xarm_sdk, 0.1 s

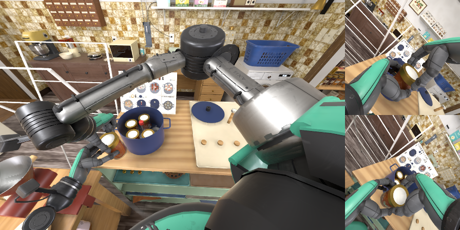R 396 22 261, -2 -17 -99, 96 -26 2, 61, tips 15 4 125, 24 81 126, 6 79 125, -10 43 56, -22 42 51. L 392 24 223, 12 -99 -12, -99 -12 0, 57, tips 14 -12 124, 20 -83 125, 4 -84 126, -13 -83 122, -28 -78 109. Base. Head -32 42. Camera 78 -41 599, 62 -39 -68, -52 -85 1
right.set_servo_cartesian([395.5, 21.8, 261.4, 178.8, 9.6, 74.4])
right.set_gripper_position(538)
right.move_thumb(14.8, 4.0, 124.5)
right.move_index(24.0, 80.7, 125.5)
right.move_middle(5.9, 78.9, 125.0)
right.move_ring(-10.4, 43.0, 55.7)
right.move_little(-22.1, 42.0, 50.8)
left.set_servo_cartesian([391.7, 24.2, 223.3, 179.2, -82.8, -82.4])
left.set_gripper_position(503)
left.move_thumb(14.3, -11.5, 124.1)
left.move_index(20.1, -83.0, 125.4)
left.move_middle(4.2, -83.6, 125.6)
left.move_ring(-12.7, -83.2, 121.8)
left.move_little(-28.4, -78.4, 108.9)
base.move(0.0, 0.0, 0.0)
head.move(-31.5, 42.3)

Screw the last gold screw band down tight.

right.set_servo_cartesian([394.9, 20.3, 262.1, 178.9, 9.5, 75.0])
right.set_gripper_position(402)
right.move_thumb(23.6, 40.1, 120.0)
right.move_index(22.6, 61.9, 122.4)
right.move_middle(6.1, 61.4, 120.0)
right.move_ring(-10.2, 42.3, 55.8)
right.move_little(-21.7, 41.8, 50.7)
left.set_servo_cartesian([391.3, 21.4, 224.0, 180.6, -82.8, -83.3])
left.set_gripper_position(373)
left.move_thumb(18.8, -56.2, 111.0)
left.move_index(20.1, -57.1, 120.4)
left.move_middle(4.3, -70.2, 122.5)
left.move_ring(-12.7, -77.1, 120.8)
left.move_little(-28.0, -79.0, 108.9)
base.move(-0.1, 0.0, 0.0)
